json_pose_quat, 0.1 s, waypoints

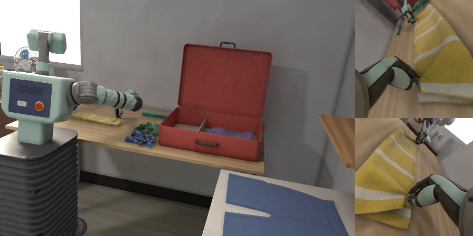R 619 -199 22, 0 0 -100, 45 89 0, 0, tips 12 39 102, 19 47 105, 2 45 104. L 641 172 22, 0 0 -100, -40 92 0, 0, tips 9 -36 102, 16 -45 104, 2 -48 105. Base. Camera -1387 -1005 748, 93 19 -31, 22 -97 8
{"right": {"position": [0.619, -0.199, 0.022], "rotation": [0.000, -0.232, -0.973, 0.001], "gripper": 0.000, "thumb": [0.012, 0.039, 0.102], "index": [0.019, 0.047, 0.105], "middle": [0.002, 0.045, 0.104]}, "left": {"position": [0.641, 0.172, 0.022], "rotation": [0.000, 0.203, -0.979, -0.001], "gripper": 0.000, "thumb": [0.009, -0.036, 0.102], "index": [0.016, -0.045, 0.104], "middle": [0.002, -0.048, 0.105]}, "base": [0.000, 0.000, 0.000]}

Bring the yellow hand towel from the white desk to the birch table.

{"right": {"position": [0.618, -0.203, 0.022], "rotation": [0.000, -0.228, -0.974, 0.001], "thumb": [0.013, 0.035, 0.103], "index": [0.017, 0.046, 0.104], "middle": [0.003, 0.048, 0.105]}, "left": {"position": [0.640, 0.176, 0.022], "rotation": [-0.001, 0.201, -0.980, 0.001], "thumb": [0.013, -0.034, 0.103], "index": [0.017, -0.046, 0.104], "middle": [0.003, -0.048, 0.104]}, "base": [0.000, 0.000, 0.001]}
